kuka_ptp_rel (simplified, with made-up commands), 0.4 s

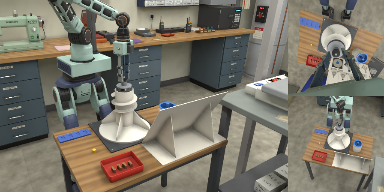R joints 58 44 84 121 -50 64 -152, 418 39 314, 0 -1 -100, -40 92 -1, 46. Torso joints 403. Base. Camera 1421 -655 737, -71 58 -40, 63 77 1

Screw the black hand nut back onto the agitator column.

PTP_REL {A1 -0.31, A2 0.10, A3 -0.40, A4 0.03, A5 -0.22, A6 -0.22, A7 0.14}
